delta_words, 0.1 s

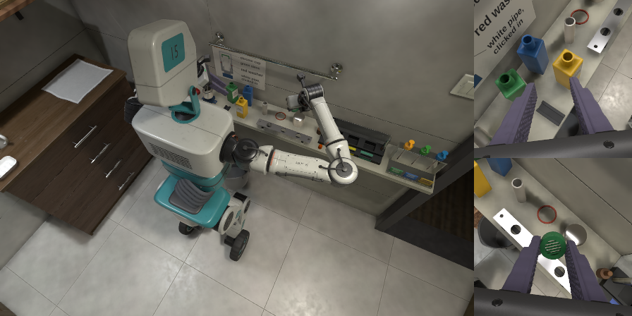R 207 906 823, -8 85 52, 99 0 14, 36. L -121 927 987, 60 79 14, 22 1 -98, 48. Base. Camera 1111, -5 85 53, 100 6 0

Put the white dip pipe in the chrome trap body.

R right 0 close 5 L right 4 down 1 tipaway 0 B500500500
